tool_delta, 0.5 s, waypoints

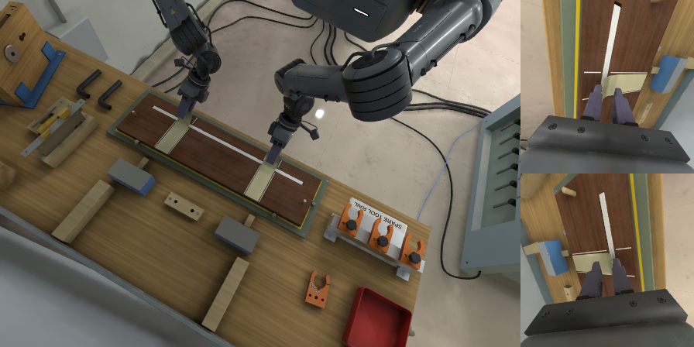R -176 751 558, -42 84 -34, 40 50 77, 22. L 127 754 403, -23 86 -44, -40 -50 -77, 22. Base. Camera 812, 10 90 41, 99 -11 0

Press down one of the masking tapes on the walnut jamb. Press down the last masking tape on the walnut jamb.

R499494482487495498540 L500508482514500500538 B500500500
